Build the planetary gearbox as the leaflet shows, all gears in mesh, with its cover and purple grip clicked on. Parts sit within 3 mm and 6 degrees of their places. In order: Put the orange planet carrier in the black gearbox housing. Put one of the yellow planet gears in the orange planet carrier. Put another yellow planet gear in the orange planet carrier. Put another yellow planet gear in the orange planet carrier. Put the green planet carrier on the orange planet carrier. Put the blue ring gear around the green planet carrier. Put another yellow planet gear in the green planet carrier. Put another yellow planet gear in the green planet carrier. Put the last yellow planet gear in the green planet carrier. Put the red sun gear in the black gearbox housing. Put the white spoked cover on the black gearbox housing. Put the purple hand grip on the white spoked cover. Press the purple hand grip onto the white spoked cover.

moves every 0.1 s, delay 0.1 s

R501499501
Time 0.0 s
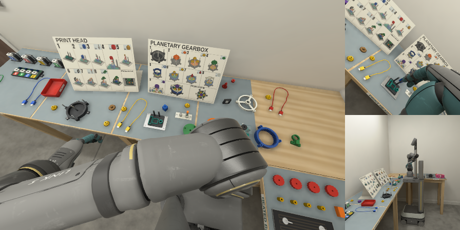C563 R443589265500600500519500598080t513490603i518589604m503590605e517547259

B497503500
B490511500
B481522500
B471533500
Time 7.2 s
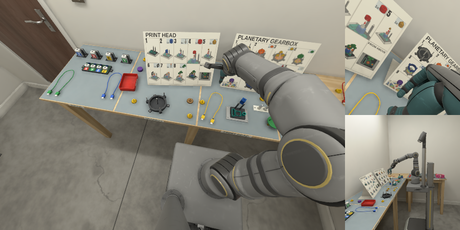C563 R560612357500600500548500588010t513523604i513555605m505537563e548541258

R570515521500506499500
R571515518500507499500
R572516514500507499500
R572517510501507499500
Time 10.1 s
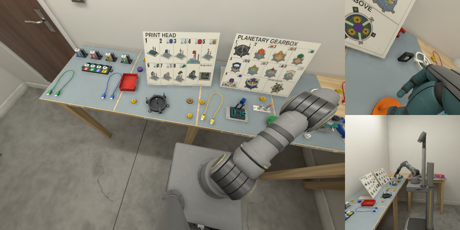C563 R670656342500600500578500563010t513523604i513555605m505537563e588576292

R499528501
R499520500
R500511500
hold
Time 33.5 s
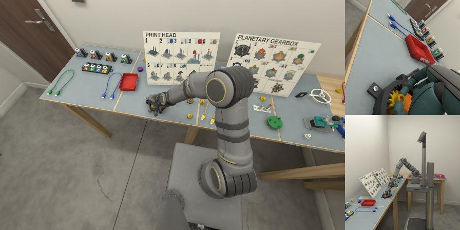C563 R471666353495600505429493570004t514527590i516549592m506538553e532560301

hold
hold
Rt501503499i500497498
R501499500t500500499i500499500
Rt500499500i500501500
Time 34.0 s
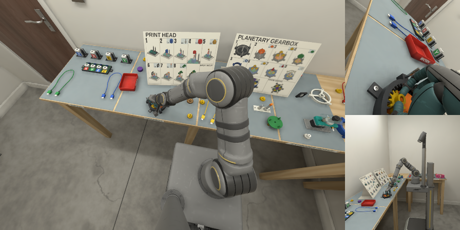C563 R471666353495600505429493570004t514526590i516549592m506538553e533560301

Rt500498500i500502500
R501499500t500497500i500503500
Rt500497500i500503500
Rt499496500i499506500m500499503
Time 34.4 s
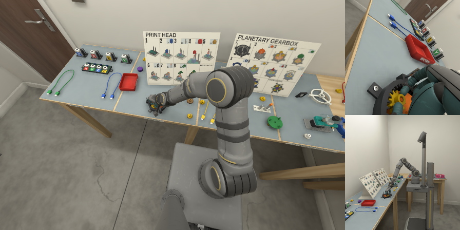C563 R471666353495600505429493570008t514524590i516551592m506538553e533560301

Rt500499500m500500505
R501498500m500500505
R501488500t500499500i499503499m500500505
R502476501m500499504
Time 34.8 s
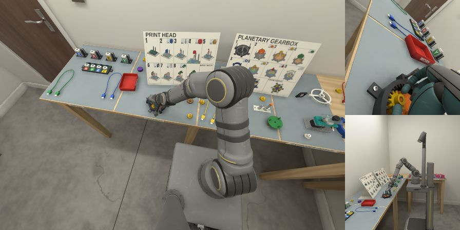C563 R471665353495600505429493570012t514522590i515557592m506537558e533560301

R509462504500502500500m500499504
R519455508500505500500i500501500
R536463516500511500500
R551476524500517500500
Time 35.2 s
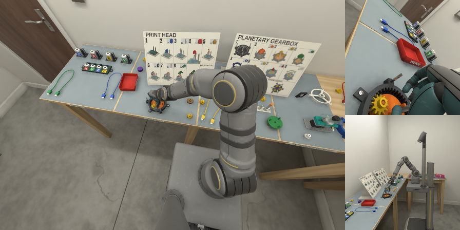C563 R476653355495600506433492573014t514520590i514559591m506536562e535553293

R563491528500521500500
R568498530500522500500
R570500529500523500500
R570501527499523500500
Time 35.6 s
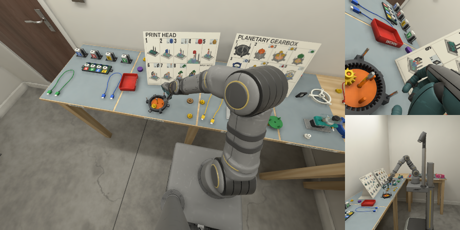C563 R496650364496600507452492587014t514520590i514559591m506536562e540551290

R571501526499523499500
R571501524500524499500
R572501522500524499500
R572501520500524500500
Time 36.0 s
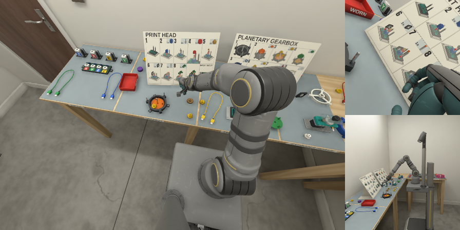C563 R516651371498600506473493596014t514520590i514559591m506536562e542551290

R573501518500524500500
R574501516500525500500
R574501513500525500500
R574501511500526500500
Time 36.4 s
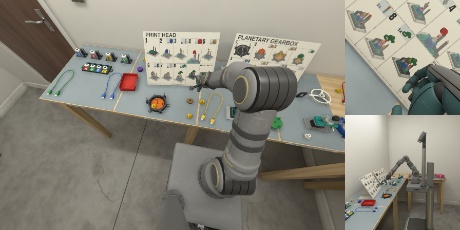C563 R539651377500600506499494600014t514520590i514559591m506536562e544551291

R575502509500526500500
R575502507500526499500
R575502504500526499500
R574501502500525499500
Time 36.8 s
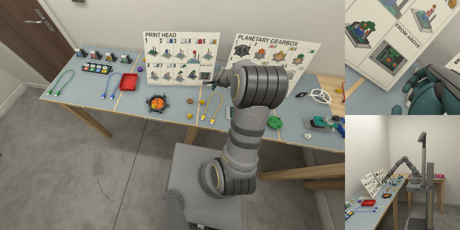C563 R562652380501600506528494596014t514520590i514559591m506536562e543553294

R574501499500526500500
R574501496500526500500
R574501493500526500500
R574501491500526500500
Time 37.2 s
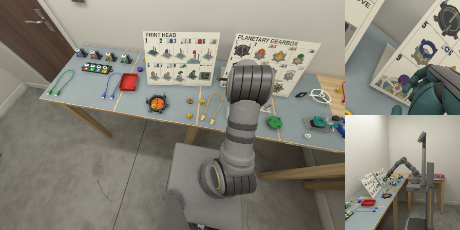C563 R586652380503600505554494584014t514520590i514559591m506536562e543558300

R573501488500526500500
R573502486500526500500
R572501483500526499500e506529523
R572502481500526499500e509532522
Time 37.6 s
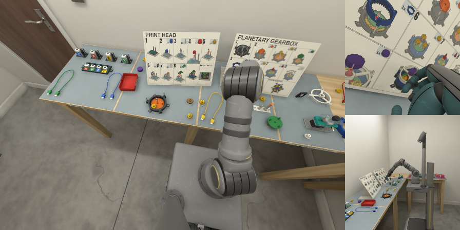C563 R610653376503600504576495565014t514520590i514559591m506536562e544564306

R570503479500525499500e513533521
R567505478500524500500
R555510481500519500500
R540515486500514500500
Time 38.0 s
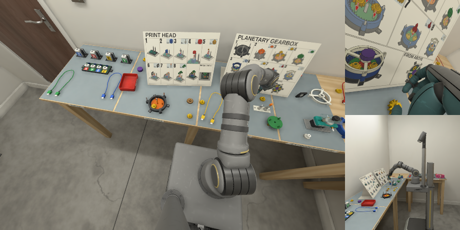C563 R632654369505600503591495542014t514520590i514559591m506536562e548575313

R523514492500508500500
R511509496
hold
hold
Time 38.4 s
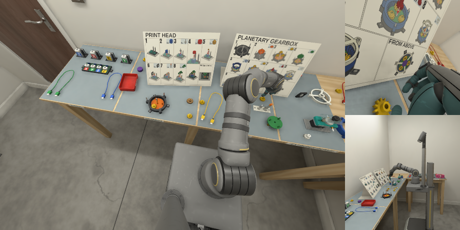C563 R640658367504600502594495533014t514520590i514559591m506536562e553582315

hold
R500500500
hold
hold
R499500500
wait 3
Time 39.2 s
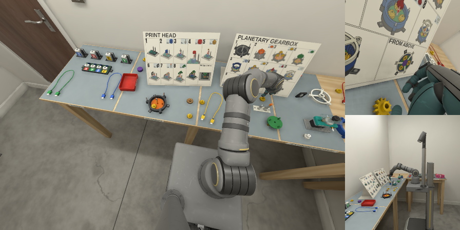C563 R640658367505600502594495533014t514520590i514559591m506536562e553582316

R501510500
R501520500499500499500
R501528500
R501528500
R501520500
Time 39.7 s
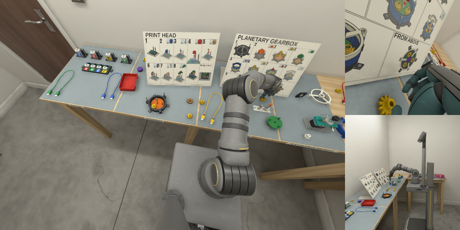C563 R640663367505600501594495533014t514520590i514559591m506536562e553585317

hold
hold
R500501500
hold
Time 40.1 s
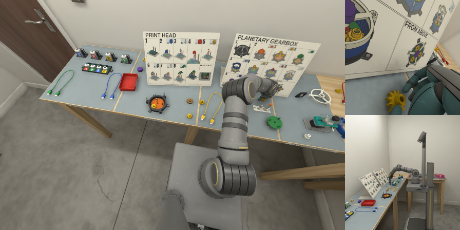C563 R640668367506600501594494533014t514520590i514559591m506536562e554588317

hold
Rt500505500i500495500
hold
Rt501504500
Ri501495500
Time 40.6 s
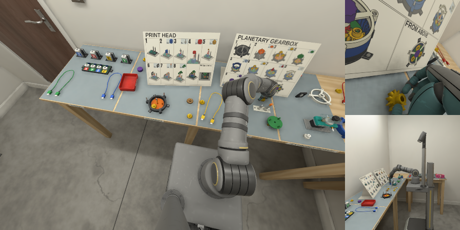C563 R640668367506600501594494533010t514523590i514555591m506536562e554588317

hold
Rt500501500i500495500
Rt500502500i500495500
Rt500501500i500497500
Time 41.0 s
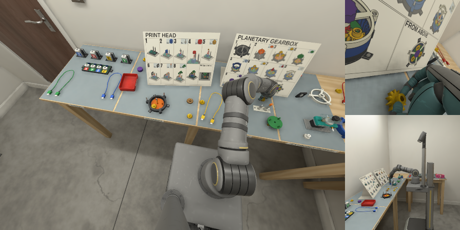C563 R640668367506600501594494533005t515525590i515551592m506536562e554588317

Ri500499499
Rt500503498i501497497m500500498
Rt500505498i501495497m500500497
Ri501496498
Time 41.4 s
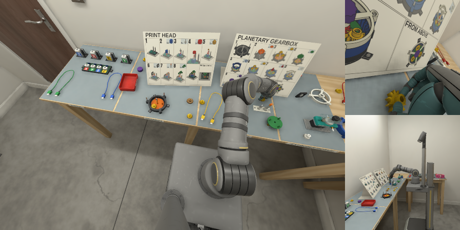C563 R640668367506600501594494533004t515526590i515549591m506536562e554588317

Rt501506498i501494498m500500497
Rm500500497
hold
Rm500500497
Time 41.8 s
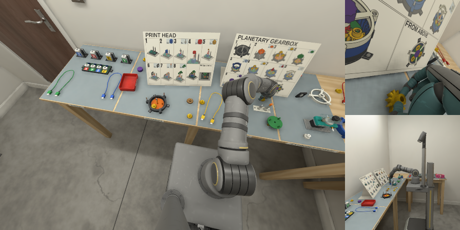C563 R640668367506600501594494533004t514526590i516549591m506536558e554588317

hold
hold
R499488500t501507497m500500498
R495476501
R483463505500497500500
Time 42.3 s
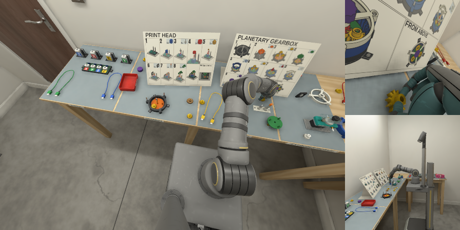C563 R640668367505600501594494533004t515526590i516548591m506536555e554587317

R468459510500494500500m500501499
R452467517500490501500
R440479521500487501500
R434490522500486501500
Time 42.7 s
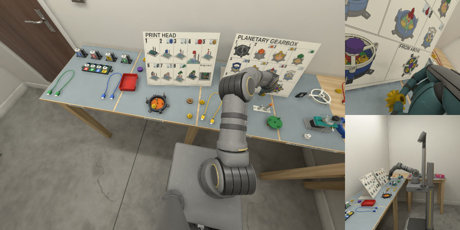C563 R629655370505600502592494539004t515526590i516549591m506537553e545577314

R431495521500485500500
R429496518500485500500
R428496516500485500500e462488486
R428497513499485500500
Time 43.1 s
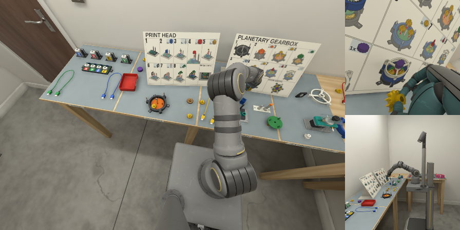C563 R610654376505600503585494552004t515526590i516549591m506537553e536572311

R428497510499485501500
R428497507499485501500
R427496504500485501500
R427496501500485500500
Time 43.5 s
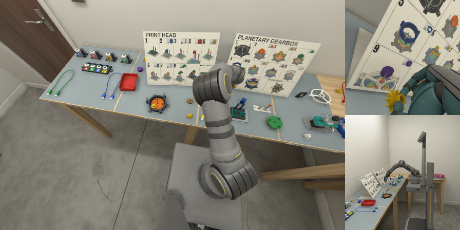C563 R587652380504600503575495566004t515526590i516549591m506537553e525569306

R427497498500485500500
R427497496500485500500
R428497493499485501500
R428497491499486501500
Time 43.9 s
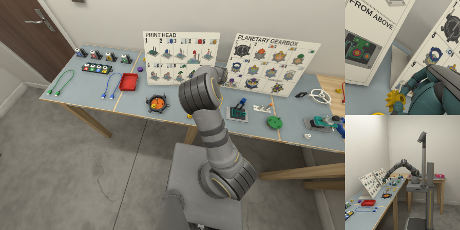C563 R563651380504600504563494577004t515526590i516549591m506537553e515565297

R429497488499486501500
R429497486500486500500
R429496484500486500500
R430497481500486500500
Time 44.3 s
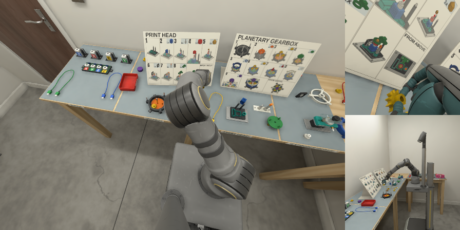C563 R537650376503600504548495587004t515526590i515549591m506537553e505563285

R430497479499486500500
R431497477499487501500
R431497476499487501500
R433497475500487501500
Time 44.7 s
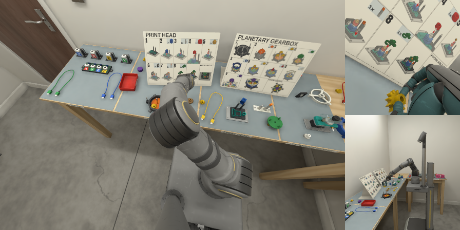C563 R517649370503600504536495593004t515526590i515549591m506537553e500562277

R434498473500487500500
R437501473500488500500e485508467
R442505475500489500500e485511472
R458515481500492500500e487513484
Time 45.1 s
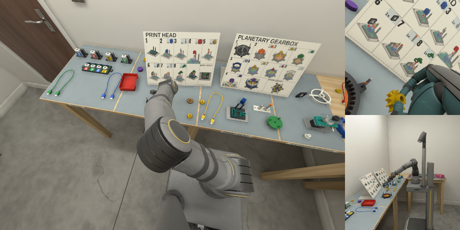C563 R493649361502600505521495598004t515526590i515549591m506537553e494565264

R475522489e490512495
R490520495499498501500e494509502
hold
hold
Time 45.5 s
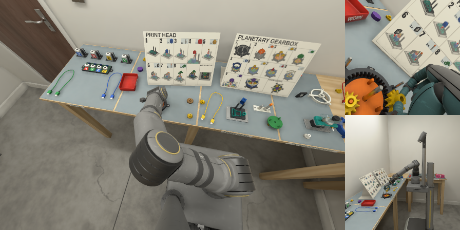C563 R484655357502600504516495599004t515526590i515549591m506537553e491568262

hold
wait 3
R502500501
R502499501
hold
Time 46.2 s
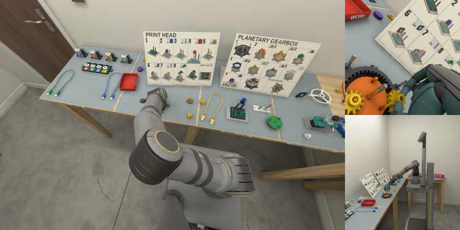C563 R484655357501600504516496599004t515526590i515549591m506537553e491568263

hold
hold
R501509501501500499500
R501518501501501498500
R501524501
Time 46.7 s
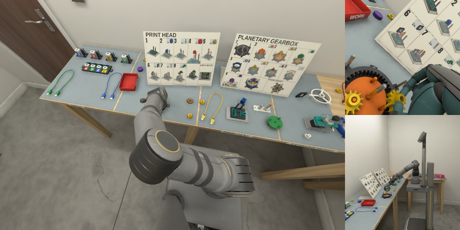C563 R484656357502600504516495599004t515526590i515549591m506537553e490569263

R501523501
R501520501500499500500
R501517500500498500500
R501511500
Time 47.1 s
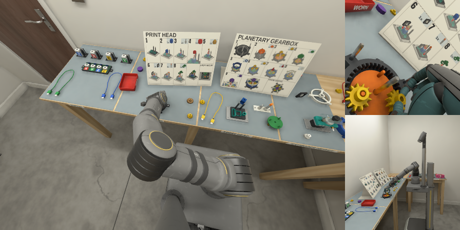C563 R484663357503600505516495599004t515526590i515549591m506537553e488573264

R501506500500498500500
hold
hold
hold
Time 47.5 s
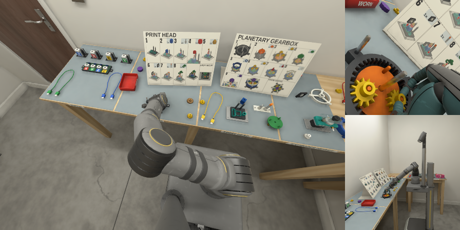C563 R484666357503600505514495599004t515526590i515549591m506537553e488573266

Rt501505498i500496498
R501499501t500502499i500498499
Rt500499500i500501500
Rt500498500i500501500
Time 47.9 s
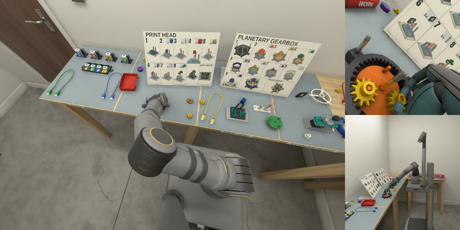C563 R484666357503600505514495599004t515526590i515549592m506537553e488573266

Rt500498500i500502500
Rt500497500i500502500
Rt499495500i499506500m500500501
Rt499497500i499506500m500499505
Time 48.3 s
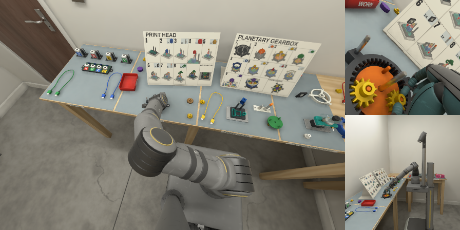C563 R484666357503600505514495599008t515523590i515551592m506537553e488573266

R501499500t500501500i500503500m500499506
R502491500t500499500i500504500m500499506
R502479500m500500505
R506465500500499500500
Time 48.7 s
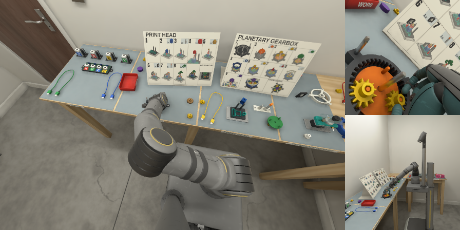C563 R485665357503600505514495599013t514521590i515557592m506536560e488573266

R512455501500496500500
R530461502499490500500
R548475503499484501500
R556490504499482501500
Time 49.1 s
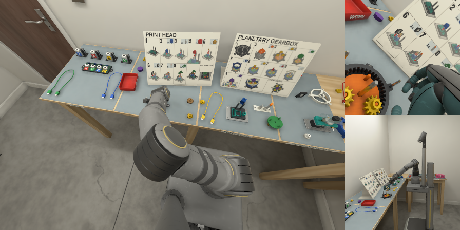C563 R489652358503600505508495600015t514520590i514559592m506536562e494564264

R552498504500483501500
R545500503501485500500
R540500502501486500500
R538500503500487501500
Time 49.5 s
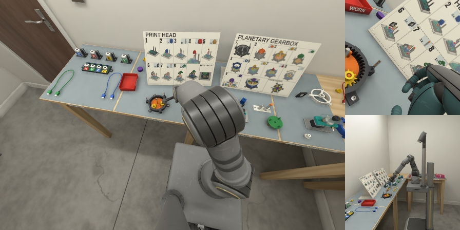C563 R505652358502600505489496599015t514520590i514559592m506536562e516550275

R537500503500487501500
R536500503500488501500
R536500503500488501500
R536501502500488501500
